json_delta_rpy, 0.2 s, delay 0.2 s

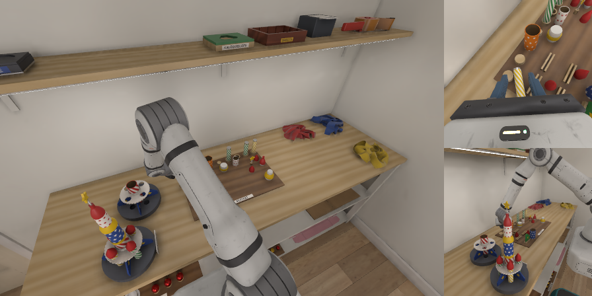R 660 23 876, 38 -55 -74, -81 -58 1, 44. Camera 0 115 1586, 68 -31 -66, -42 -91 0

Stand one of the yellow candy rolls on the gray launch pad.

{"arm": {"position": {"x": 0.0, "y": -0.3, "z": -7.0}, "rotation": {"roll": -0.4, "pitch": 0.1, "yaw": 0.5}}}
